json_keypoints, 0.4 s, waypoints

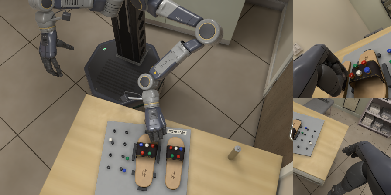R 438 41 287, -12 32 -94, 99 10 -9, 96, tips 15 -12 123, 21 106 124, 4 106 125, -13 107 122, -28 104 102. L 534 455 98, 44 30 -85, -70 -48 -53, 0, tips 21 -43 81, 19 -39 121, 6 -44 74, -10 -40 66, -22 -38 60. Camera 896 625 1382, -37 -19 -91, -42 91 -2
{"right": {"points": [451.9, 2.0, 399.7, 380.6, 34.6, 291.9, 495.5, 46.5, 281.9], "thumb": [14.9, -12.0, 123.1], "index": [21.1, 105.6, 124.2], "middle": [3.9, 106.3, 125.3], "ring": [-12.6, 106.7, 121.6], "little": [-28.2, 104.3, 102.2]}, "left": {"points": [481.5, 419.5, 200.0, 527.3, 450.2, 93.0, 541.3, 459.7, 103.6], "thumb": [20.8, -43.5, 80.5], "index": [18.7, -39.3, 121.1], "middle": [6.0, -43.8, 74.0], "ring": [-10.0, -40.2, 66.3], "little": [-22.2, -38.4, 59.8]}}

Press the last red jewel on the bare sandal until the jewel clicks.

{"right": {"points": [448.5, -1.1, 400.4, 377.3, 31.7, 292.6, 492.3, 43.6, 282.8]}, "left": {"points": [428.2, 381.4, 239.7, 473.6, 412.0, 132.4, 487.7, 421.5, 142.9], "thumb": [20.7, -43.8, 80.6], "index": [17.5, -47.5, 124.2], "middle": [6.0, -43.8, 73.9], "ring": [-9.9, -40.0, 66.8], "little": [-22.2, -38.4, 59.7]}}
